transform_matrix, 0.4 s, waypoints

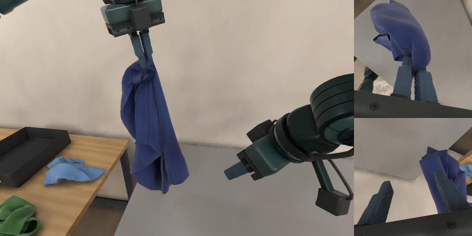R 399 -82 574, 43 31 -85, -65 76 -5, 60. L 522 148 755, 24 -10 -97, 61 -76 23, 7. Base. Head 9 29. Camera 119 13 831, 87 13 -48, 15 -99 0
right matrix: -0.626 -0.650 0.430 0.399 -0.575 0.758 0.308 -0.082 -0.526 -0.054 -0.849 0.574; gripper: 0.060
left matrix: 0.756 0.611 0.236 0.522 0.644 -0.758 -0.100 0.148 0.117 0.228 -0.967 0.755; gripper: 0.007
base: 0.000 0.000 0.000
head: 0.151 0.499

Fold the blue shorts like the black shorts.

right matrix: -0.588 -0.622 0.517 0.401 -0.507 0.782 0.364 -0.048 -0.630 -0.048 -0.775 0.588
left matrix: 0.579 0.764 0.284 0.522 0.813 -0.564 -0.141 0.156 0.053 0.313 -0.948 0.776; gripper: 0.005
